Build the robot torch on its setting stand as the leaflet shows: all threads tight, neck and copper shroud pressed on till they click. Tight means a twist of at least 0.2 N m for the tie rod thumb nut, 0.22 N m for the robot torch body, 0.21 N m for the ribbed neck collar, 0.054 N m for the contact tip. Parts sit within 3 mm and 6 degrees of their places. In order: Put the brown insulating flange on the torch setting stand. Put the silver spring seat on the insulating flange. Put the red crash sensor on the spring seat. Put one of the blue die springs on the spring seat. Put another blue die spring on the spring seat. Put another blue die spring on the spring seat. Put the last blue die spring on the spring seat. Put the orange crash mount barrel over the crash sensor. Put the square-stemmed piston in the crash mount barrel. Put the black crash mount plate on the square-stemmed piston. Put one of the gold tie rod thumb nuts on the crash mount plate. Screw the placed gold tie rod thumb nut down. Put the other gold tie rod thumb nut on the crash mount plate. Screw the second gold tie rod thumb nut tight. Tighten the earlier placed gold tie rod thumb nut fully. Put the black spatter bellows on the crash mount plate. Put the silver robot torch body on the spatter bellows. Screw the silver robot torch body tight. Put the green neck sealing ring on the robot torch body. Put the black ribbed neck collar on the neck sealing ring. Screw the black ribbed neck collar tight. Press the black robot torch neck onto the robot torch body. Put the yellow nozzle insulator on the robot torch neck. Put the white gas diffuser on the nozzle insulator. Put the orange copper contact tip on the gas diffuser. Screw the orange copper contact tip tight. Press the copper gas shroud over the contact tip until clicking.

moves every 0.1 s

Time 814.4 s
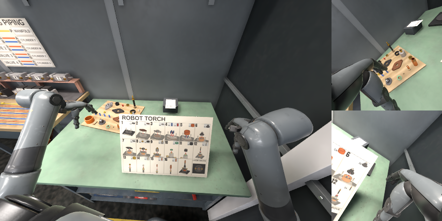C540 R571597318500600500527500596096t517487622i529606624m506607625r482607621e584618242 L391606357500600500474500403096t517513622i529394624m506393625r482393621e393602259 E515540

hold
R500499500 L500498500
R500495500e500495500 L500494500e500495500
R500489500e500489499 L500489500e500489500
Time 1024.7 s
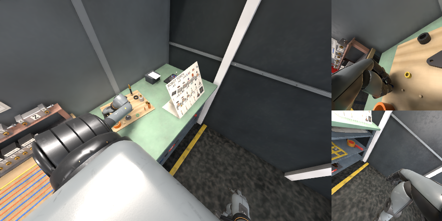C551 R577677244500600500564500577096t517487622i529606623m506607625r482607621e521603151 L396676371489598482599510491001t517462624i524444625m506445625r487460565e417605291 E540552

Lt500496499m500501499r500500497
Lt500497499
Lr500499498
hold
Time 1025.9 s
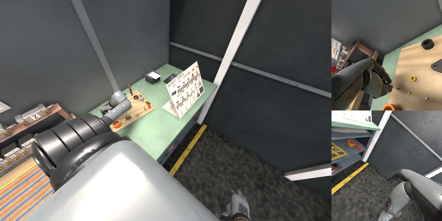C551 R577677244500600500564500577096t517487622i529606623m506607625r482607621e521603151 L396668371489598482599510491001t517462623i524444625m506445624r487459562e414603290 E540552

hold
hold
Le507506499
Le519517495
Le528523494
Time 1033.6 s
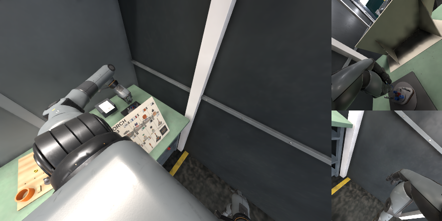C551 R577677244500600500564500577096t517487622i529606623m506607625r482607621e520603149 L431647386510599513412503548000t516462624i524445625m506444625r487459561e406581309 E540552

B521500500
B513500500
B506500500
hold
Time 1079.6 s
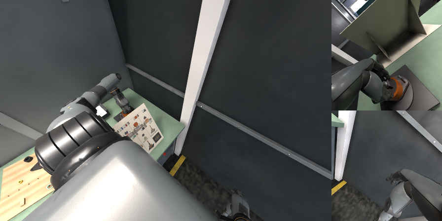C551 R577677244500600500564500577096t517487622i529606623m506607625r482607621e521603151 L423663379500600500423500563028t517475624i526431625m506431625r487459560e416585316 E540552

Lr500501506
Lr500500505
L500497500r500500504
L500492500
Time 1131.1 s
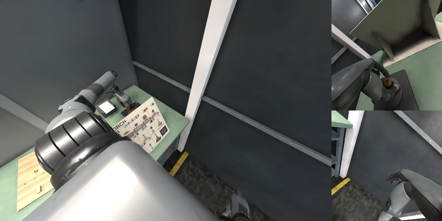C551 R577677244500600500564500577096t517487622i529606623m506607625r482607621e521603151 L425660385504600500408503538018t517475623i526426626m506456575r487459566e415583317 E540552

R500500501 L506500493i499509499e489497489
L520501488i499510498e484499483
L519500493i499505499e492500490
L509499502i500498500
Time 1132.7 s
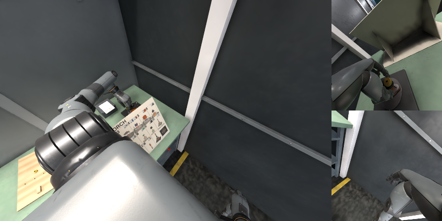C551 R577678244500600500564500577096t517487622i529606623m506607625r482607621e521603151 L425660385504600500408503538017t517475623i526426626m506456575r487459566e415583317 E540552

L506500493i499509498
L521500488i499509498
L519500493
L508499503i500498501
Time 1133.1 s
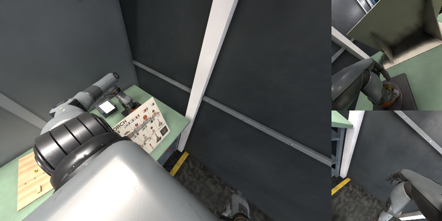C551 R577677244500600500564500577096t517487622i529606623m506607625r482607621e521603151 L431660382503600500408502538017t516479624i525435624m506456575r487459566e411583312 E540552

L502500511
R501500500 L501501515t500495500i500497501
L501500511
L500500504
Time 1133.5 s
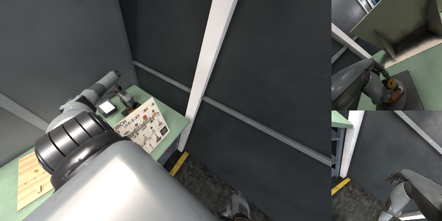C551 R577677243500600500564500577096t517487622i529606623m506607625r482607621e521603150 L431660386504600500408503538015t517475624i525432625m506456575r487459566e416583317 E540552

Lt500501500
L498499499t500501500
R500500500
L499500501
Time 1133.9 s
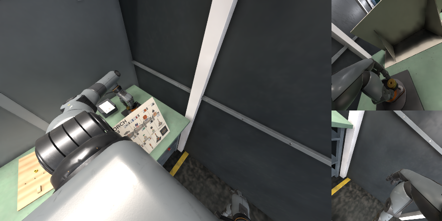C551 R577677244500600500564500577096t517487622i529606623m506607625r482607621e521603151 L430660387503600500408503538015t517475624i525432625m506456575r487459566e416583318 E540552

L494500504
L489499506
R500500500 L492499501
L496500495
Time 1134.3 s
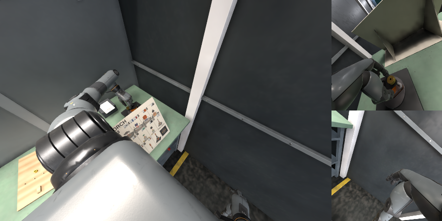C551 R577677244500600500564500577096t517487622i529606623m506607625r482607621e521603151 L428660388504600500408503538017t517475624i526427626m506456575r487459566e418583320 E540552

L495500492i499506499
L493500493i499507499
L491500495
L492500496i499509498
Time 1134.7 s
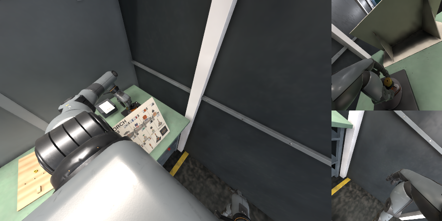C551 R577678244500600500564500577096t517487622i529606623m506607625r482607621e521603151 L426660385504600500408503538018t517476624i526427626m506456575r487459566e415583317 E540552

L506500492i499510498e488497490
L520500488i499511498
L517500493i500505499
L508499502i500498501
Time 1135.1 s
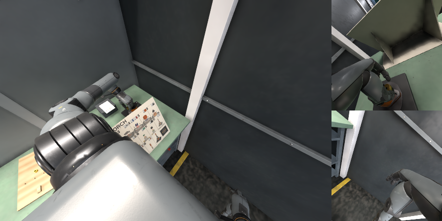C551 R577677244500600500564500577096t517487622i529606623m506607625r482607621e522603151 L431660382503600500408502538016t517479624i525437624m506456575r487459566e411582313 E540552

L507500506i500495501
L509500507t499495499
L510500506t499494499
L508500504t499491499
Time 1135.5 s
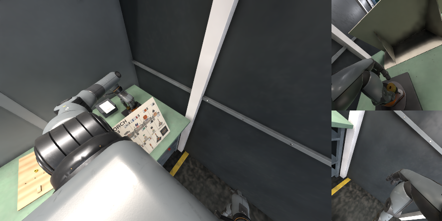C551 R577677244500600500564500577096t517487622i529606623m506607625r482607621e521603151 L433660384503600500407503538021t517482624i525432625m506456575r487459566e413583315 E540552

L494500508t500490499
L481499512t501489498
L483499506t501495499
L491501496t500502500
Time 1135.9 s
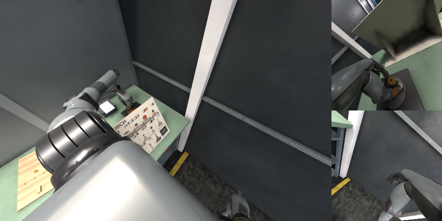C551 R577677244500600500564500577096t517487622i529606623m506607625r482607621e521603151 L428660388504600500408504538012t517472623i526429625m506456575r487459566e418583320 E540552

L493501492t500504501
L492500492
R499500500 L490499495i499506499
L492500496i499507499
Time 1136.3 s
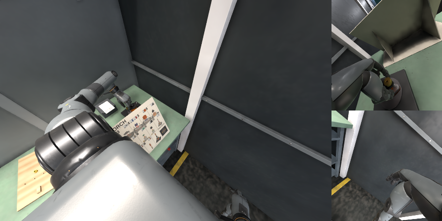C551 R577677244500600500564500577096t517487622i529606623m506607625r482607621e521603151 L425660385504600500408503538018t517475624i526426626m506456575r487459566e415582317 E540552

L506500492i499509498
L520500488i499510498
L518500494i500504499
L509499502i500498501
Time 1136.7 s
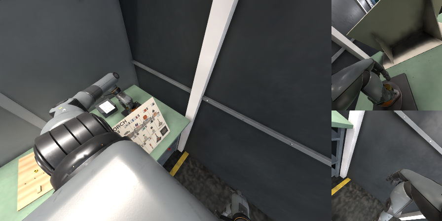C551 R577677244500600500564500577096t517487622i529606623m506607625r482607621e521603151 L431660382503600500408503538016t517478624i525435624m506456575r487459566e411583313 E540552

L507500506
R501500500 L509500508t499495499i500497501
R501500499 L511500506t499494499
L509500504t499492499i500499500
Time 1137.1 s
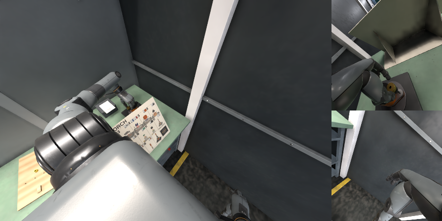C551 R577677243500600500564500577096t517487622i529606623m506607625r482607621e521603151 L433660384503600500408503538021t517482624i525432625m506456575r487459566e414583314 E540552

L494500508t499490499
L480500512t501489499
L483499506t501495499
R500500502 L491500496t501501500
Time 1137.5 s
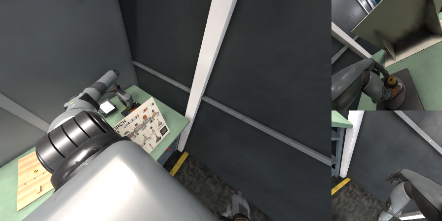C551 R577677243500600500564500577096t517487622i529606623m506607625r482607621e521603151 L428660388504600500408504538013t517472623i526429625m506456575r487459566e418583320 E540552

L493500492t500504500i500503499
L492500492i500504499
L490500494i500506499
L492500496i499508499e495495498
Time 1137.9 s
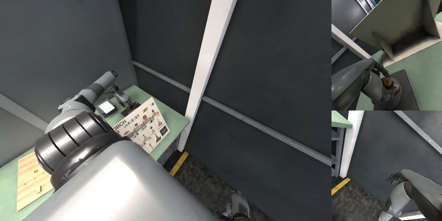C551 R577677244500600500564500577096t517487622i529606623m506607625r482607621e521603151 L425660385504600500408503538018t517475623i526426626m506456575r487459566e415583317 E540552

L506500493i499509498
L520500488i499510498
L519500493
R500500499 L509499502i500498501
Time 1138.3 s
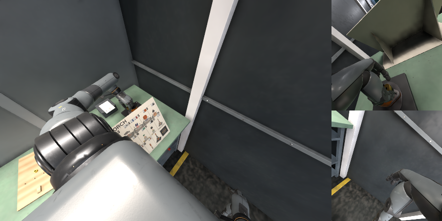C551 R577677244500600500564500577096t517487622i529606623m506607625r482607621e522603151 L431660382503600500408503538016t516479624i525436624m506456575r487459566e411582313 E540552

L507500507i500496501
R501500500 L508500508t500495500
L510500505t500494500
L508500503t499492499
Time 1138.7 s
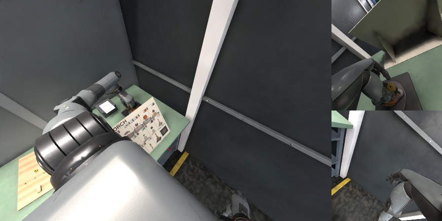C551 R577677244500600500564500577096t517487622i529606623m506607625r482607621e521603151 L433660384503600500407503538022t517482624i525432625m506456575r487459566e413583315 E540552

L494500508t500490499
L480500513t501488498
L483499507t501494499
L492500497t500501500
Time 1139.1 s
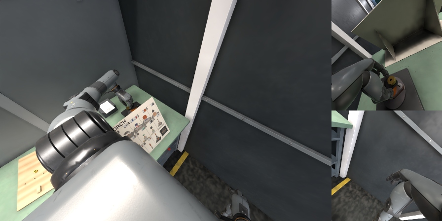C551 R577677244500600500564500577096t517487622i529606623m506607625r482607621e521603151 L428660388504600500408504538012t517472623i526429625m506456575r487459566e418582320 E540552

R499500500 L493500492t500504501
L492500492i500504500
R499500500 L490500494i500506499
L491500496i499507499
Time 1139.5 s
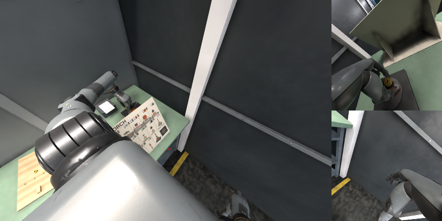C551 R577678244500600500564500577096t517487622i529606623m506607625r482607621e521603151 L426660385504600500408503538017t517475624i526426626m506456575r487459566e415582318 E540552

L506500492i499509499
L520500488i499510498
L518500493i500505499
L509499502i500498500
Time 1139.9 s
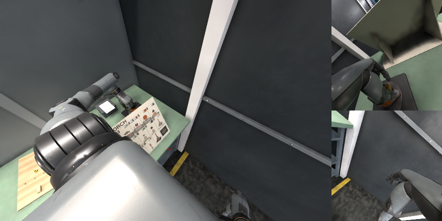C551 R577677244500600500564500577096t517487622i529606623m506607625r482607621e521603151 L431660382503600500408502538016t517479624i525436624m506456575r487459566e411582313 E540552

L507500507
R501500500 L509500508t499495499i500497501
L510500506t499494499
R501500499 L508500503t499492498i500499500
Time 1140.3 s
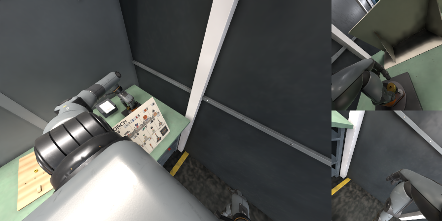C551 R577677244500600500564500577096t517487622i529606623m506607625r482607621e521603151 L433660384503600500407503538021t517482624i525432625m506456575r487459566e414583315 E540552

L494499508t499490498
L480499512t501489498
L483500506t501495500
R500500501 L492501496t501502501
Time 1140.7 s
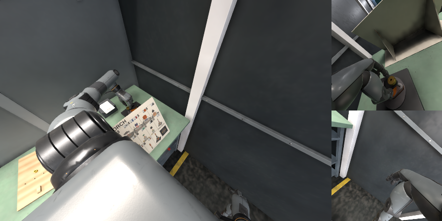C551 R577677244500600500564500577096t517487622i529606623m506607625r482607621e521603151 L428660388504600500408504538013t517472623i526429625m506456575r487459566e418583320 E540552

L493500492
L492500492i500504499
R499500500 L490500495t500502500i500506499
L492500496i500507499
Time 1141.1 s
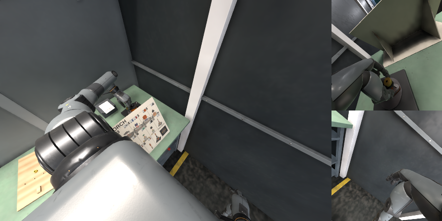C551 R577677244500600500564500577096t517487622i529606623m506607625r482607621e521603151 L426660385504600500408503538017t517475624i526426625m506456575r487459566e415583317 E540552

L506500492i499509499e487496489
L520500488i499510498e483496484
L519500493i500505499
L509499502i500498500
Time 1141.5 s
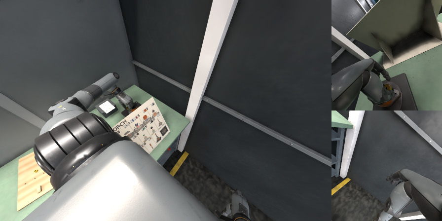C551 R577678244500600500564500577096t517487622i529606623m506607625r482607621e521603151 L431660382503600500408502538016t517479624i525436624m506456575r487459566e411582313 E540552

L506500507i500496501
R501500500 L507500508t499495500
L503500510t499494499
L497500510t499492499
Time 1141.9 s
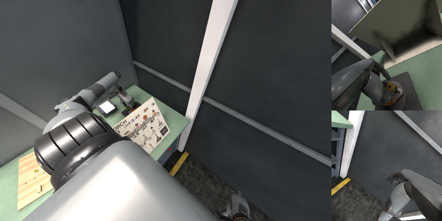C551 R577677244500600500564500577096t517487622i529606623m506607625r482607621e521603151 L432660385503600500408503538019t517479624i525432625m506456575r487459566e414582316 E540552

Lt499493499
L498499501t500498500
R500500500 Lt500501500
L498499500t500502500
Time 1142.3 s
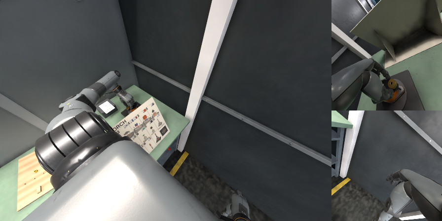C551 R577678244500600500564500577096t517487622i529606623m506607625r482607621e521603151 L431660386503600500408503538013t516474623i525432625m506456575r487459566e416582318 E540552

L498500501t500502500
L494500504
L490500506
L492500502
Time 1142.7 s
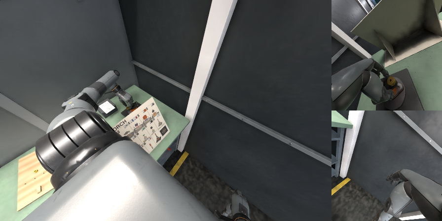C551 R577678244500600500564500577096t517487622i529606623m506607625r482607621e521603151 L428660388504600500408503538017t516475623i526428625m506456575r487459566e418582320 E540552

L495500495
L494501492i499506499
L493500493
L491500496i499508499
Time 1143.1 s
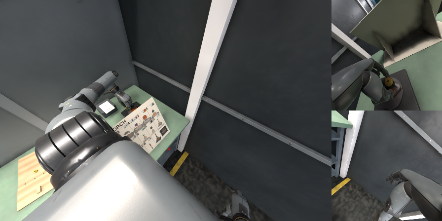C551 R577678244500600500564500577096t517487622i529606623m506607625r482607621e521603151 L427660386504600500408503538017t516475623i526427626m506456575r487459566e415582318 E540552

L492500497
L507500492i499510498
L520501488i499511497
L517500493i499506498
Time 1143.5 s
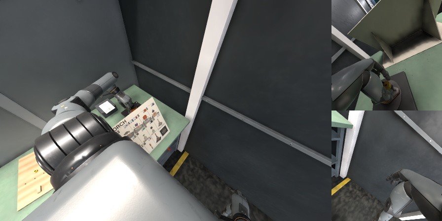C551 R577678244500600500564500577096t517487622i529606623m506607625r482607621e521603151 L429660382503600500408503538013t516476623i525435624m506456575r487459566e411582313 E540552

L508499501i500498501
L507500506i500495502
L509500508t500495499
L511500505
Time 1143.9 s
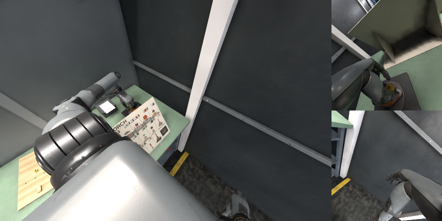C551 R577677244500600500564500577096t517487622i529606623m506607625r482607621e521603151 L432660384503600500407503538020t517481624i525433625m506456575r487459566e413583315 E540552

L508500504t500492499
L494500508t500490499
R501500499 L480499512t501489499
L483499506t501495500
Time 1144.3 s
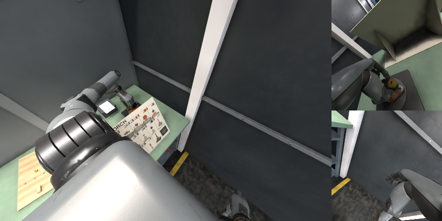C551 R577678244500600500564500577096t517487622i529606623m506607625r482607621e521603151 L429660388504600500408503538013t517473623i525432625m506456575r487459566e418583320 E540552

L492500497t500501501
R499500500 L493501492t500503500i500503499
L492500492t500503500
L490500494i500506499
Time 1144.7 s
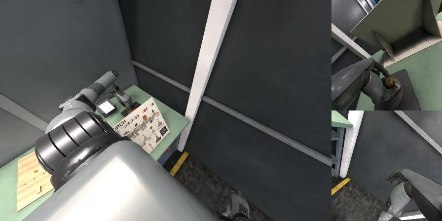C551 R577678244500600500564500577096t517487622i529606623m506607625r482607621e521603151 L426660386504600500408503538017t517475623i526427626m506456575r487459566e415582318 E540552

L491500496
L506500492i499509498e487496490
L521500488i499510498
L519500493i500505499
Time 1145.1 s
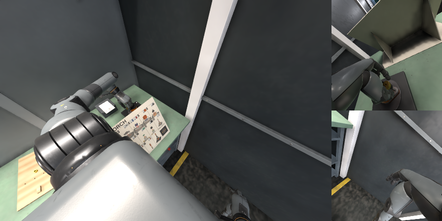C551 R577677244500600500564500577096t517487622i529606623m506607625r482607621e521603151 L429660382503600500408503538014t517475623i525434624m506456575r487459566e411581313 E540552

L509499502i500498501
L506500507i500496501
L509500508t499495500
R501500500 L511500506t499494499
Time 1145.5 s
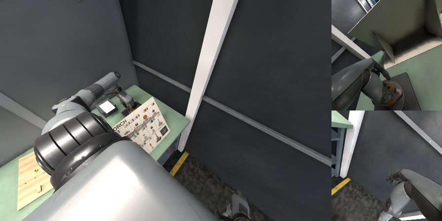C551 R577677244500600500564500577096t517487622i529606623m506607625r482607621e521603151 L432660384503600500407503538020t518481624i525432625m506456575r487459566e413582315 E540552

L509500504t499492499
L494500508t500490498
L480500512t501490498
L483500506t501496499
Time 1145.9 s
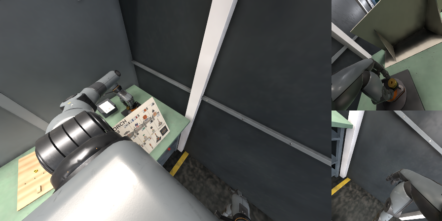C551 R577677244500600500564500577096t517487622i529606623m506607625r482607621e521603151 L429660388504600500408503538013t517473623i525432625m506456575r487459566e417582320 E540552

R499500501 L491500496t500502501
L493500492
L492500492t500503501i500504500
R500500500 L490500494i499506499
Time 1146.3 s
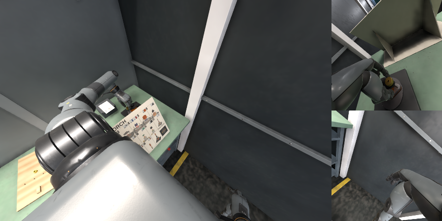C551 R577677244500600500564500577096t517487622i529606623m506607625r482607621e521603151 L426660386504600500408503538017t517475624i526427626m506456575r487459566e415582318 E540552

L492500496i499508499
L507500493i499509498
L521500488i499510498
L518500493
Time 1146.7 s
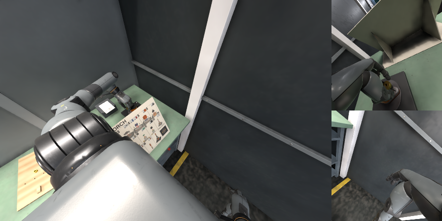C551 R577677244500600500564500577096t517487622i529606623m506607625r482607621e521603151 L429660382503600500408503538014t517476624i525434624m506456575r487459566e411582313 E540552

L508500502i500498501
L507500507t500496499
R501500500 L509500507
L510500505t499494499i500498500
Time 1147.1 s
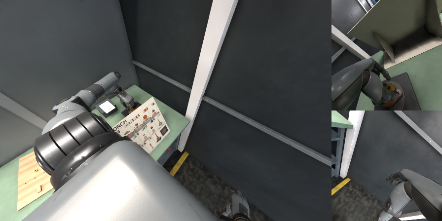C551 R577677244500600500564500577096t517487622i529606623m506607625r482607621e521603151 L432660384503600500407503538020t517481624i525433625m506456575r487459566e413582315 E540552

L508500504t499491499
L494499509t500489499
L481499512t501489498
L483500506t501495499
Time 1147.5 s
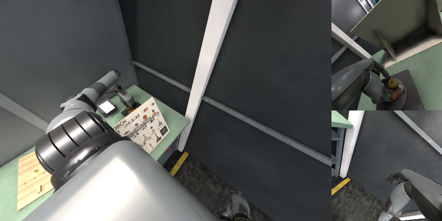C551 R577677244500600500564500577096t517487622i529606623m506607625r482607621e521603151 L429660388504600500408503538012t516473623i525432625m506456575r487459566e417582320 E540552

L491501497t500502500
L493500492t500504501
L492499492i499505499
R499500500 L490499494
